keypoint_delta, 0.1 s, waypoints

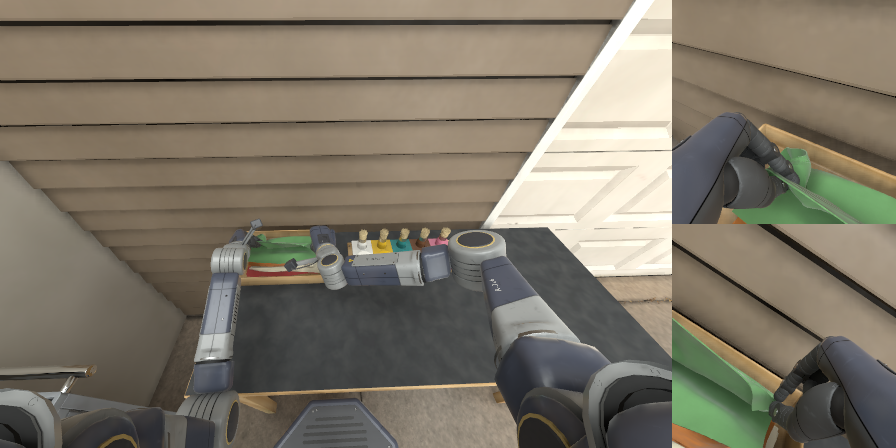R -74 595 485, -20 87 44, -12 -47 87, 0, tips 16 40 123, 16 55 125, 7 45 63, -10 43 56, -22 42 51. L -263 597 489, 33 81 48, 76 7 -64, 0, tips 6 -47 123, 20 -43 123, 6 -45 63, -10 -43 56, -22 -42 51. Base. Camera 671, 0 72 70, 100 0 0

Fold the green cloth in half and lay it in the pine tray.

R501499500500502496499498504t501516493i503483493m500499501r500500500l501499500 L500500500503500497496500503t511490497i500509495m500500500r500501500l501501500 B500500500
